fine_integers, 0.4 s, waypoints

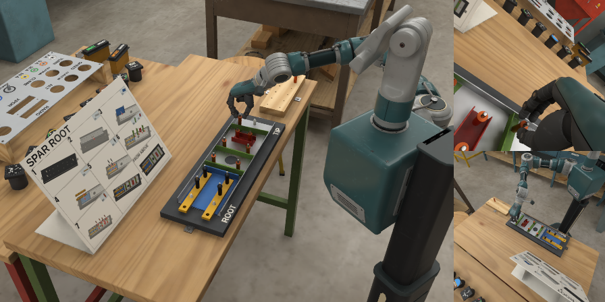R 603 -14 79, 4 2 -100, 86 51 5, 13, tips 15 32 124, 24 57 125, 6 63 125, -10 43 57, -22 42 51. Base. Camera -437 768 1013, 63 -44 -64, -58 -82 0
60296,-1422,7904,15378,27081,635,1259,1530,3228,12438,2444,5724,12509,552,6251,12540,-981,4267,5667,-2219,4167,5136,0,0,0

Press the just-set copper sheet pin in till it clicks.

58889,-2343,9139,15534,27339,-180,2467,1529,2678,12438,2462,6691,12522,653,6613,12540,-979,3984,6332,-2174,4016,5660,-4,-3,-4
